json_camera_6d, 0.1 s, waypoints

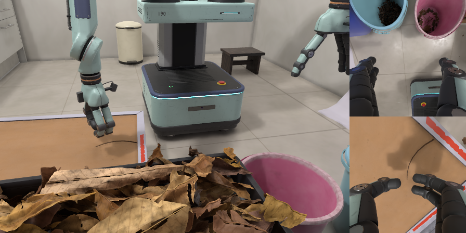R -259 50 866, -1 89 46, 64 36 -68, 24, tips 0 -27 159, 15 20 160, -15 20 160. L 464 -149 799, -1 89 46, -98 9 -20, 152, tips 0 92 177, 15 -91 178, -15 -91 178. Camera 716, 1 -89 -46
{"right": {"position": [-0.259, 0.050, 0.866], "rotation": [0.769, -0.286, 0.572, 0.640, 0.362, -0.678], "gripper": 0.024, "thumb": [0.000, -0.027, 0.159], "index": [0.015, 0.020, 0.160], "middle": [-0.015, 0.020, 0.160]}, "left": {"position": [0.464, -0.149, 0.799], "rotation": [0.217, 0.455, -0.864, -0.976, 0.088, -0.198], "gripper": 0.152, "thumb": [0.000, 0.092, 0.177], "index": [0.015, -0.091, 0.178], "middle": [-0.015, -0.091, 0.178]}}

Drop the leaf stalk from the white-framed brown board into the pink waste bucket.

{"right": {"position": [-0.258, 0.053, 0.868], "rotation": [0.783, -0.280, 0.555, 0.622, 0.368, -0.692], "gripper": 0.020, "thumb": [0.000, -0.024, 0.159], "index": [0.015, 0.020, 0.160], "middle": [-0.015, 0.020, 0.160]}, "left": {"position": [0.465, -0.150, 0.800], "rotation": [0.217, 0.455, -0.864, -0.976, 0.089, -0.198], "gripper": 0.152, "thumb": [0.000, 0.092, 0.177], "index": [0.015, -0.091, 0.178], "middle": [-0.015, -0.091, 0.178]}}
